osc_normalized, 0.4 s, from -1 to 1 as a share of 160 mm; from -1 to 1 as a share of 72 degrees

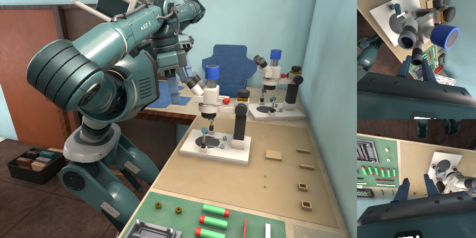R 252 -228 254, 17 2 -99, -14 99 0, 39. L 271 -65 265, 38 -44 -82, 53 -62 57, 29. Base. Camera 325 -852 472, -9 91 -41, 100 10 -1

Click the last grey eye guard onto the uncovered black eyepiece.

[0.000, 0.000, 0.000, 0.000, 0.000, 0.000, 0.29, 0.046, -0.022, -0.068, 0.004, -0.005, 0.005, 1.00, 0.000, 0.000, 0.000]
